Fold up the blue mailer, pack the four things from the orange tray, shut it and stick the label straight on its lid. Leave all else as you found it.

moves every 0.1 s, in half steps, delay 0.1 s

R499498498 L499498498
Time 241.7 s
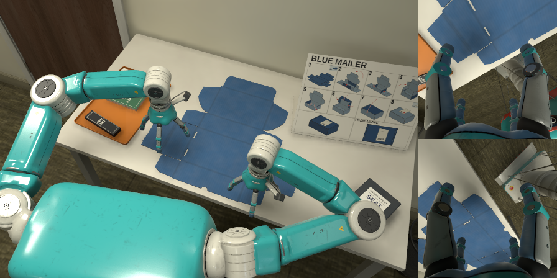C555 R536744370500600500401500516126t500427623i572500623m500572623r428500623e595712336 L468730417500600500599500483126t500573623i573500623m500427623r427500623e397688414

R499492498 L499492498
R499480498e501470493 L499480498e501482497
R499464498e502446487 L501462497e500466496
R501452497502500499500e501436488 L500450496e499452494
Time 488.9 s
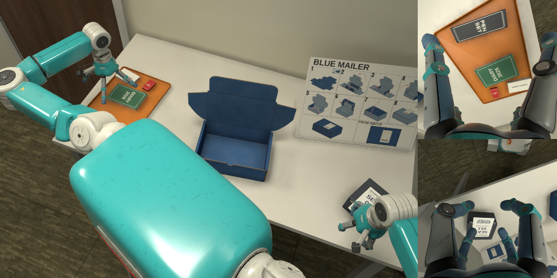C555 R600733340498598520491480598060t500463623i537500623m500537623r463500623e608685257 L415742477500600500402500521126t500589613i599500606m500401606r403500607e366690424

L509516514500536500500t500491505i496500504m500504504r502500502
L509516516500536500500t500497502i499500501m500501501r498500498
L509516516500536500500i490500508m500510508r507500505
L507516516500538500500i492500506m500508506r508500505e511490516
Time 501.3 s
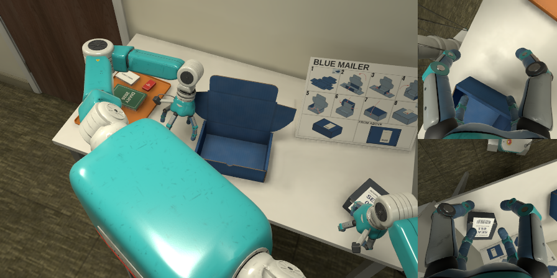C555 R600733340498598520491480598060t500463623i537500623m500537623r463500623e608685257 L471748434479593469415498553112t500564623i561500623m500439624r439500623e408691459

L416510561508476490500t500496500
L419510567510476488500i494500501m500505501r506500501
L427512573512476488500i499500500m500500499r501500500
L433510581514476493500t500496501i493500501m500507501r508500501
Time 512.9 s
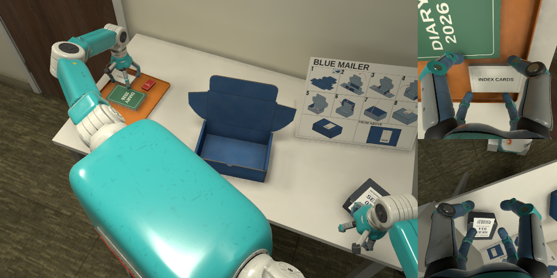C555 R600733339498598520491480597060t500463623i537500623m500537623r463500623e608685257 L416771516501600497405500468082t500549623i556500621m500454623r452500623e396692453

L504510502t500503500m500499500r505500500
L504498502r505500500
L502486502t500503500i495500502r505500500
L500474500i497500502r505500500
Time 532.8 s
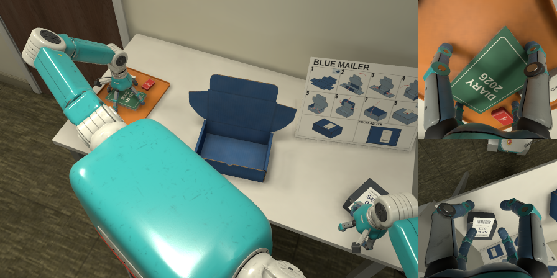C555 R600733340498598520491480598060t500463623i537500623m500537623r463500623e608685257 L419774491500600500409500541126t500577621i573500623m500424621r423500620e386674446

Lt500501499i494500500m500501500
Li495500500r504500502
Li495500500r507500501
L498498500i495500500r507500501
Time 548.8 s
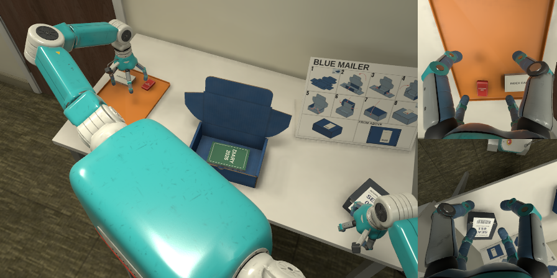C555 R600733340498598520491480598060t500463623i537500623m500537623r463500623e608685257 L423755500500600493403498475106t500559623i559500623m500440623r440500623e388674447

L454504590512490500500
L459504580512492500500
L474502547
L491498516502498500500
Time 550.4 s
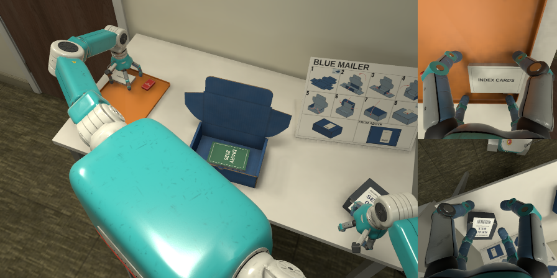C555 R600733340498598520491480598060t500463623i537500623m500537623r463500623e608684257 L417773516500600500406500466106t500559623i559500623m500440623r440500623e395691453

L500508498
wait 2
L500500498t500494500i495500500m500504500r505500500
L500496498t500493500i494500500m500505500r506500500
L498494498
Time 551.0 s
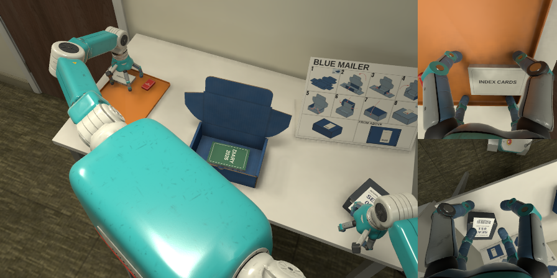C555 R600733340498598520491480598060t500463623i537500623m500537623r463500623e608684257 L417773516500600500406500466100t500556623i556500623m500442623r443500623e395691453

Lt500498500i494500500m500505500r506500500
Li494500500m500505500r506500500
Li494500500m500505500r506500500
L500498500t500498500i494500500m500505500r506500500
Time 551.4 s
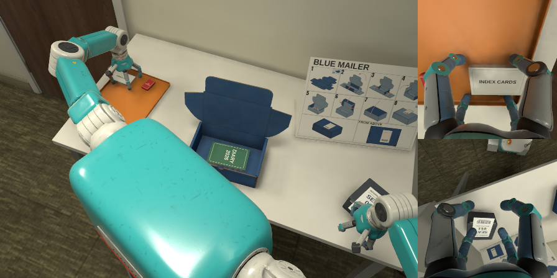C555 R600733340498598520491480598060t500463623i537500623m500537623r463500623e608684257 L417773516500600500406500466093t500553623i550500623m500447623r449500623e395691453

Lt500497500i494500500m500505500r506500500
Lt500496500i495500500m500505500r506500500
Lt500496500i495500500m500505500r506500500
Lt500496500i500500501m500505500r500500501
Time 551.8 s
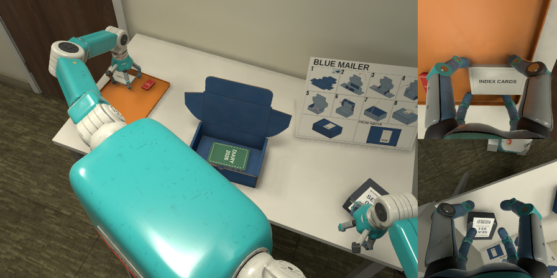C555 R600733340498598520491480598060t500463623i537500623m500537623r463500623e608684257 L417773516500600500406500466080t500548623i546500623m500455623r454500623e395691453

Lt500496500m500505500
L500494500t500496500m500505500
L498484500t500500499i499500500m500501500r501500500
L498474500t500493499i488500498m500511498r513500498
L498468498t500485498i477500495m500522495r524500495
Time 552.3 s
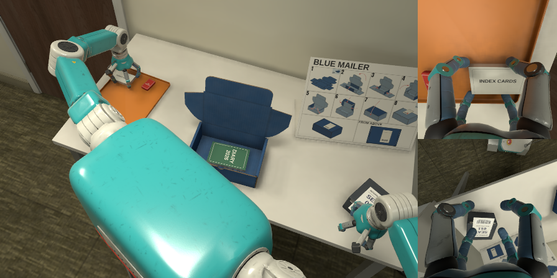C555 R600733340498598520491480598060t500463623i537500623m500537623r463500623e608684257 L417771516500600500406500466077t500547623i545500623m500457623r455500623e395689453

L500468498t500480497i471500493m500529493r530500493
L500468500t500479496i477500494m500519495r526500493
L500470500t500477496i485501497m500507499r526501493
L500480500t500479497i490502498m499501501r526502493
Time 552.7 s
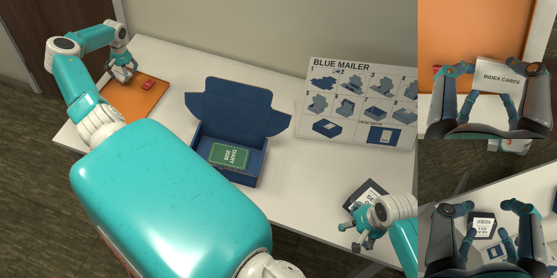C555 R600733340498598520491480598060t500463623i537500623m500537624r463500623e608684257 L417764516500600500406500466061t500547623i533500622m500473620r459500623e393686452

Li490503498m499501500r526503493
Li489504497m498503499r525504493
Li488505497m498504499r525504493
L500496494i488505497m497503499r525505493
L513490464498508500500i488506496m497503499r525506493
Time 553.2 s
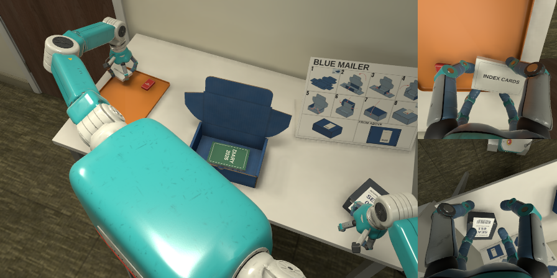C555 R600733340498598520491480598060t500463623i537500623m500537623r463500623e608684257 L417764516500600500406500466061t500547623i533500622m500473621r459500623e393685452

L529484435494516500500i488507496m497502499r525507493
L535480419492518500500i488508497m496502500r525508493
L537480419492518498500i488508497m496501500r525508493
L535480419492520498500i489509497m496501500r526508492
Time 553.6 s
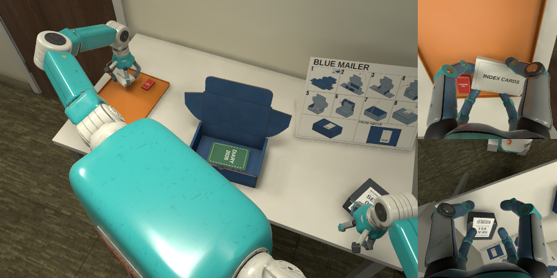C555 R600733340498598520491480598060t500463623i537500623m500537623r463500623e608684257 L423761502500600496403499476060t500547623i534500622m500473621r459500623e388676448

L535482419492520500500i489509496m496501499r526509492
L535482419492520500500i489510497m496500500r525509493
L537482419492520500500i489510497m495499500r524510493
L537480421492520498500i489510497m495499500r524510492
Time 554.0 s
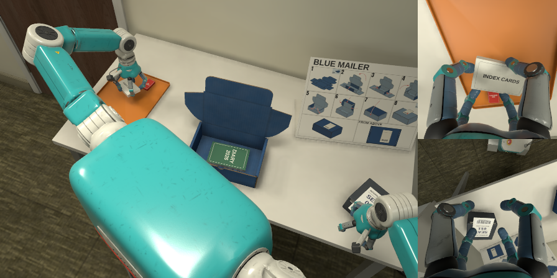C555 R600733340498598520491480598060t500463623i537500623m500537623r463500623e608684257 L431758485499600491400499491060t500546623i534500622m500472621r460500622e386668445

L535480421492518498500t500480496i489511497m495499500r525510492
L535480419492518500500i489508497m500512495r524508493
L537482421492520500500i489508497r524508493
L541482424492520500500i489510497m501504499r524509493
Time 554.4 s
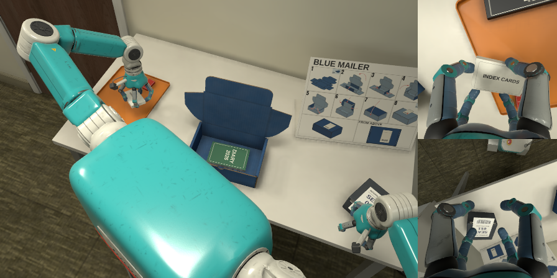C555 R600733340498598520491480598060t500463623i537500623m500537623r463500623e608684257 L439754468498599486400499506058t500546623i534500622m500474620r460500622e386665444

L543482424490520502500i489510497m501500500r524510493
L547482426488520504500t499481497i490510498m500500501r524510494
L551482430486520507500i490510498r524509493
L557484434484520509500t499481497i490510498m500502500r524509493e542566542
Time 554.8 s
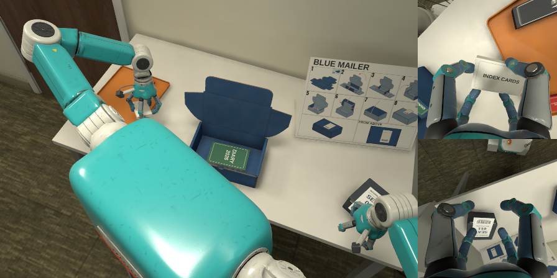C555 R600733340498598520491480598060t500463623i537500623m500537623r463500623e608684257 L451750449492597477403498522059t500546623i534500622m500474620r460500622e389672448

L562484438484520511500i490510497r523509493e554576546
L566486441486520511500i490510497r523509493e572578547
L568488443488520510500t499480496i490510497r523510493e580578541
L572488449494520504500t499480496i491510498m499502499r523510493e585564535
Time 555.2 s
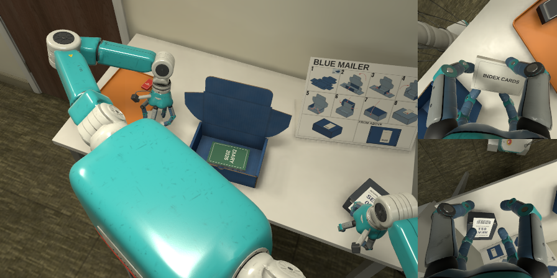C555 R600733340498598520491480598060t500463623i537500623m500537623r463500623e608684256 L465748437481593469407493537060t500547623i534500622m500474621r460500622e403688457

L576492453498520498500t499480496i492510498m499502499r523510493
L580494459504520494500t499479496i492510498m499502499r523510493
L581494465508518490500t499479497i492510499m499502500r523510494
L581496467510518488500t499479497i493510499m498502500r524510494
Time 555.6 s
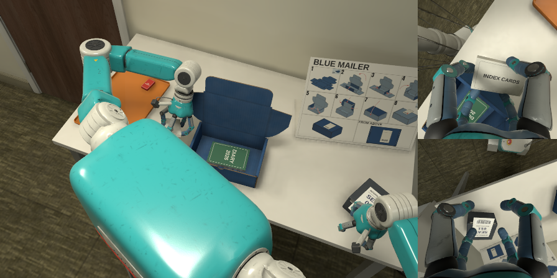C555 R600733340498598520491480598060t500463623i537500623m500537623r463500623e608685257 L480747429479594473413495549061t500548623i534500622m500474620r460500622e424698462

L581496469511518486500t499479497i493510499m498502500r524510494
L583496469511520486500t499479496i493510498m498502499r524510493
L583496469511520486500t499479497i493510499m498502499r524510494
L583498469513518486500t499479497i493510499m497502499r524510494
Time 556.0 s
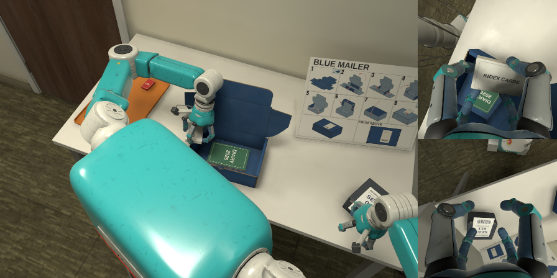C555 R600733340498598520491480598060t500463623i537500623m500537623r463500623e608685257 L500747422486598484422499562061t500548623i534500622m500474620r460500622e444703462

L581498469513518486500t499479496i493510498m497502499r524510493
L581496469511518484500t499479496i493510498m497502499r524510493
L583496469511520484500t499479496i493510498m497502499r524510493
L581502469513520486500t499479497i494510499m496502500r524510494
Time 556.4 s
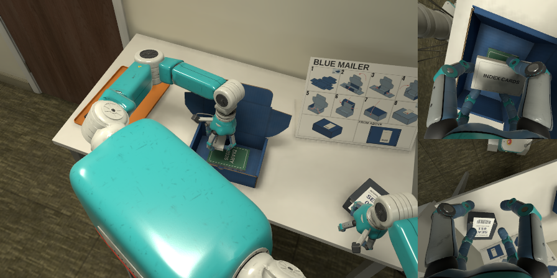C555 R600733340498598520491480598060t500463623i537500623m500537624r463500623e608685257 L516747417493599493430500571061t500548623i534500622m500474620r460500622e462703458

L573512471510518488500t499479497i494510499m496502500r524510494
L547536482506510492500t499479497i494510499m496502499r524510494
L520560491502504494500t499479497i494510499m496502499r524510494
L504574496t499479497i494510499m495502499r524510494
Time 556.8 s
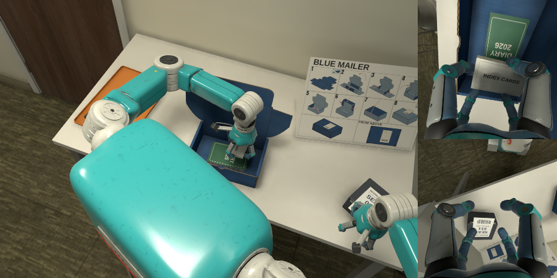C555 R600733340498598520491480598060t500463623i537500623m500537623r463500623e608685257 L530753412499600500438500578061t500548623i534500622m500474620r460500622e471707453

L500572498t499479497i494510499m495502499r524510494
L500554500t499479497i494510499m495502499r524510494
L500534500t499479497i494510499m495502499r524510494
L498522500t499479497i495510499m494502499r523510494
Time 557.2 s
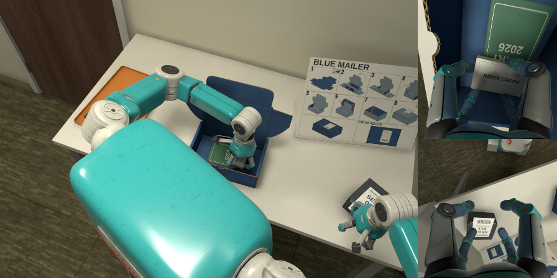C555 R600733340498598520491480598060t500463623i537500623m500537623r463500623e608685257 L530767412500600499438500578061t500549623i534500622m500474620r461500622e470713451

L498516498t499478497i496510499m494503499r522510494
L498508498t499478497i497510499m494503499r522510494
Lt499478497i497510499m494503499r522510494
L500498500502500500500t499478497i497510499m493503499r522510494
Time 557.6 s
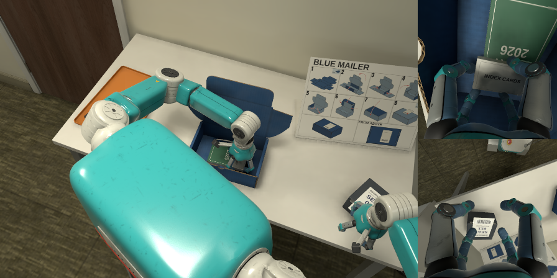C555 R600733340498598520491480598060t500463623i537500623m500537623r463500623e608685257 L530770412500600499438501578062t500549623i533500622m500473620r461500622e469714451

L500496500t499478497i497510499m493503499r522510494
Lt499483498i498503500m495502499r517504496
Lt500494500i499502500m498501500r506503499
Lt500501500i501500500m500499500r499500500
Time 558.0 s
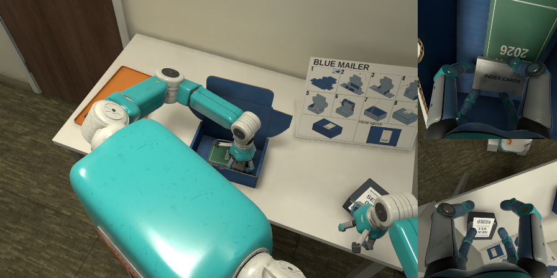C555 R600733340498598520491480598060t500463623i537500623m500537623r463500623e608685257 L530770412500600500438500578063t500550623i533500622m500473620r461500622e469714451

Lt500502500i502500500m500498500r498500500
Lt500502500i504500500m500496500r497500500
Lt500503500i505500500m500495500r496500500
Lt500506500i515500501m500482502r489500500
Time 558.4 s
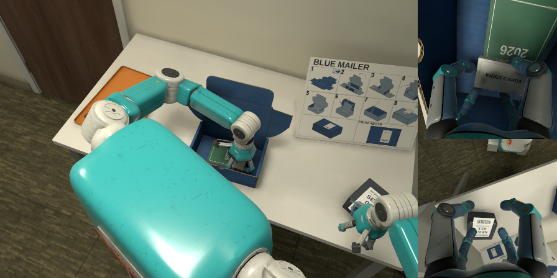C555 R600733340498598520491480598060t500463623i537500623m500537623r463500623e608685257 L530770412500600500438500578069t500553623i536500622m500470620r458500622e469714451

Li514500501m500481503
Lt500501500m500483502r493500500
Lt500496500r498500500
Lt500494500m500495500
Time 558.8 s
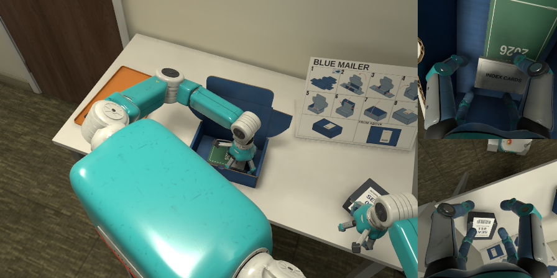C555 R600733340498598520491480598060t500463623i537500623m500537623r463500623e608685257 L530770412500600500438500578090t500555623i550500623m500451623r449500623e469714451

Lt500495500
L498490498i501500500
L498454498
L498416500
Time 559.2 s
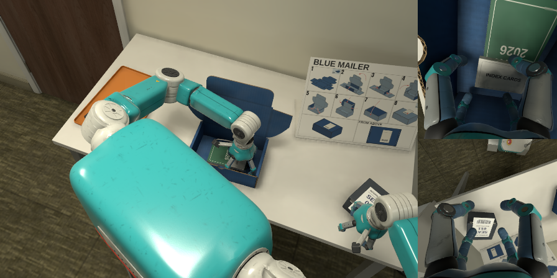C555 R600733340498598520491480598060t500463623i537500623m500537624r463500623e608685257 L530764412500600500438500578088t500551623i550500623m500450623r449500623e470713451

L490400504498500502500
L480406505496498504500
L484442505
L494478502
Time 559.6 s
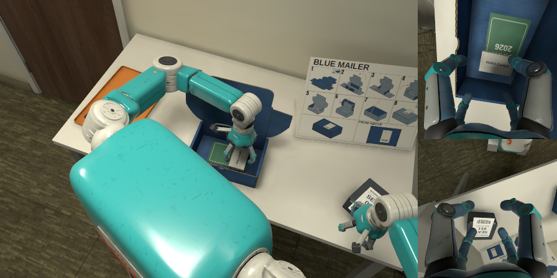C555 R600733340498598520491480598060t500463623i537500623m500537623r463500623e608685257 L527748413499600498437500578088t500551623i550500623m500450623r449500623e470704455

hold
hold
hold
L459492512494498504500t500496500i496500500m500505500r505500500
L419486527488494510500t500495500i495500500r506500500
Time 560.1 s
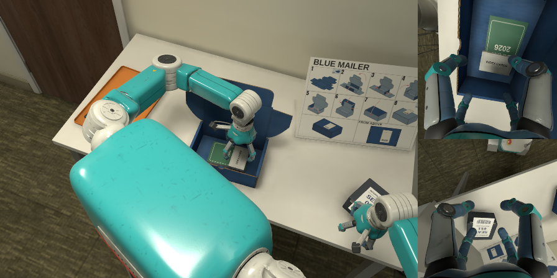C555 R600733339498598520491480598060t500463623i537500623m500537623r463500623e608685257 L524748414497600497437501577087t500551623i550500623m500450623r450500623e467704456

L401488536486492511500i495500500m500506500
L401494534483492513500t500497500i495500500m500505500r505500500
L403498532483494513500t500497500
L403500534485494513500i496500500m500504500r504500500
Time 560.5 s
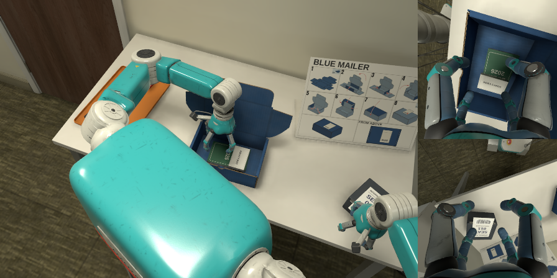C555 R600733340498598520491480598060t500463623i537500623m500537623r463500623e608685257 L503747421489598485432504573076t500546623i544500623m500456623r456500623e445703462

L403500534485492513500t500491500i487500499m500513499r513500499
L401498534483492513500t500497500i496500500m500504500r504500500
L403498534486492511500t500499500i502500500m500498500r498500500
L403500536486492509500r494500501
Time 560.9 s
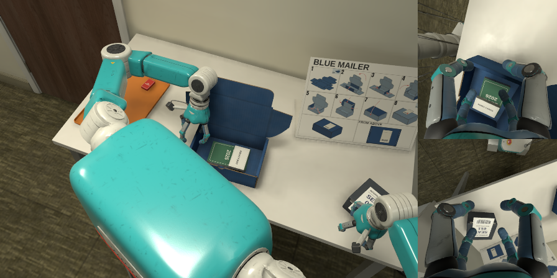C555 R600733340498598520491480598060t500463623i537500623m500537623r463500623e608685257 L484747427482595474428506569064t500540623i537500623m500463623r463500622e422698462

L404502542490492506500t500502500
L408504550496492502500i502500500
L416506557504492494500
L421510565510490488500
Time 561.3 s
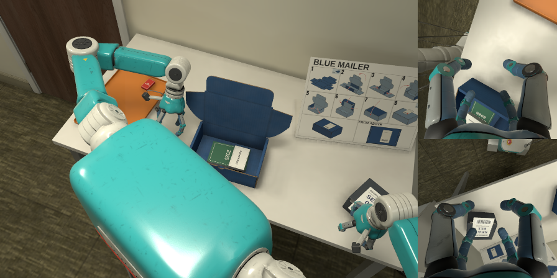C555 R600733340498598520491480598060t500463623i537500623m500537623r463500623e608685257 L464748437482593468424508564071t500543623i542500623m500458623r458500623e399686456

L425512571515490485500
L433512577517490485500
L447510586517492487500
L460510593516492491500
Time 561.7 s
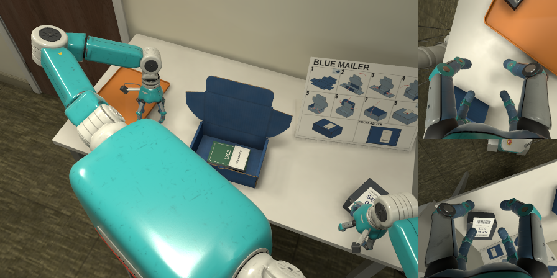C555 R600733339498598520491480598060t500463623i537500623m500537623r463500623e608685257 L449751453494597477420509560072t500543623i542500623m500458623r457500623e388670446

L472510597514492495500
L482508599512492498500
L488508600512492500500
L490508602514492501500
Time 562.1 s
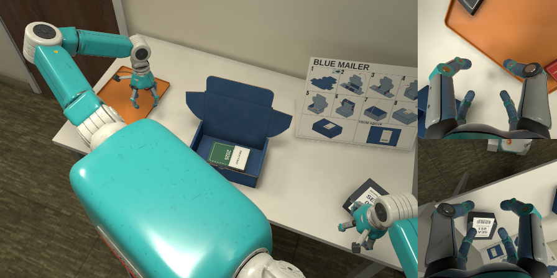C555 R600733340498598520491480598060t500463623i537500623m500537623r463500623e608685257 L444753475499599487417507556072t500543623i542500623m500458623r457500623e388673447

L490508602514492499500e521532521
L490508600512492498500e523536521
L490506602512492498500e531542525
L490508594512492500500
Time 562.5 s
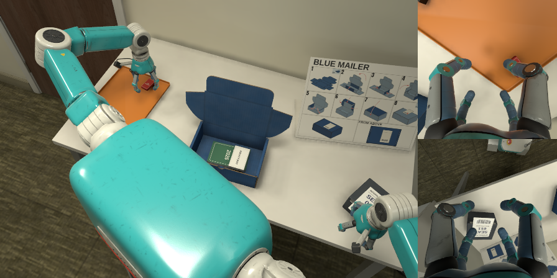C555 R600733340498598520491480598060t500463623i537500623m500537623r463500623e608685257 L441755500500600496414502550072t500543623i542500623m500458623r457500623e393681452

L494504558
hold
L498496500502500500500
hold
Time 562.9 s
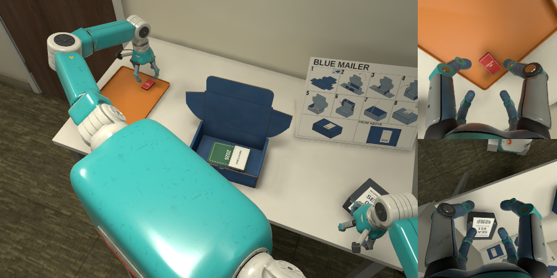C555 R600733340498598520491480598060t500463623i537500623m500537623r463500623e608685257 L440756507500600499413500549072t500543623i542500623m500458623r457500623e396684454

L500502500
L498530504500504500500
L494560506500506500500
L496568504
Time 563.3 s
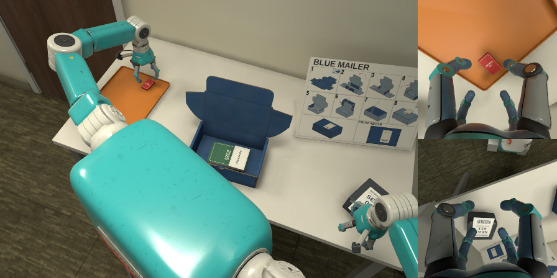C555 R600733339498598520491480598060t500463623i537500623m500537623r463500623e608685257 L440761508500600500413500550072t500543623i542500623m500458623r457500623e397688454

L496558500500502500500
L496534494
L494516488
L494510490
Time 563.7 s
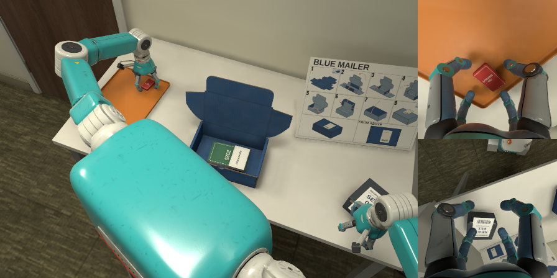C555 R600733340498598520491480598060t500463623i537500623m500537623r463500623e608685257 L439772508500600499414500551072t500543623i542500623m500458623r457500623e398692454

L496512492
L498508496
L498502498
L498500498500500500500
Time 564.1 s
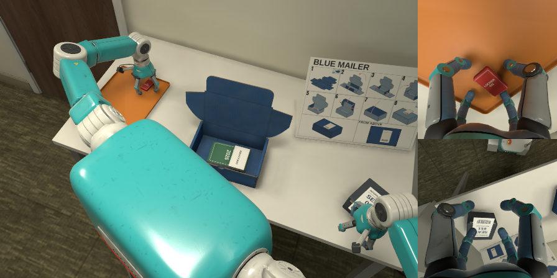C555 R600733339498598520491480598060t500463623i537500623m500537623r463500623e608685257 L438773506500600500414500551072t500543623i542500623m500458623r457500623e397693454

hold
Lt500496500i496500500m500504500r504500500
L498498498t500495500i495500500m500505500r505500500
L498496498
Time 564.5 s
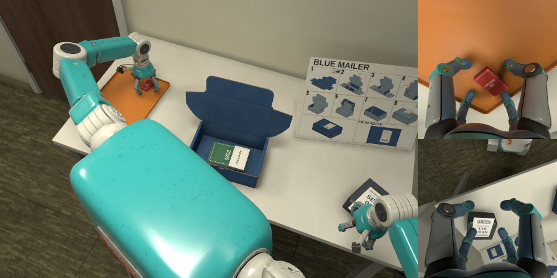C555 R600733340498598520491480598060t500463623i537500623m500537623r463500623e608685257 L438773506500600500414500551065t500539623i539500623m500461623r459500623e397693454

L498496500t500495500i495500500m500505500r505500500
Lt500495500i495500500m500505500r505500500
L500496500t500495500i495500500r505500500
Lt500495500i495500500m500504500r505500500
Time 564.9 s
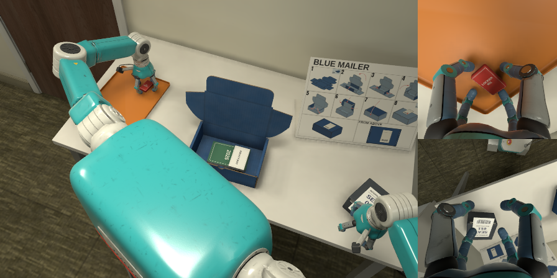C555 R600733340498598520491480598060t500463623i537500623m500537623r463500623e608685257 L438773506500600500414500551056t500534623i535500623m500465623r464500623e397693454

Lt500495500i495500500m500504500r505500500
Lt500495500i495500500m500504500r505500500
Lt500495500i501500500m500504500r500500499
Lt500495500i501500500m500504500r500500499
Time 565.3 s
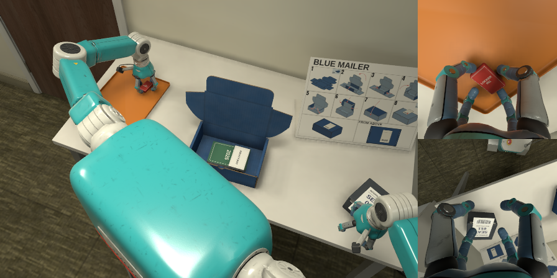C555 R600733340498598520491480598060t500463623i537500623m500537623r463500623e608685257 L438773506500600500414500551046t500528623i533500623m500469623r466500624e397693454

Lt500495500m500504500
Lt500495500m500504500
Lt500495500m500504500r499500500
L500496498t500495500m500504500
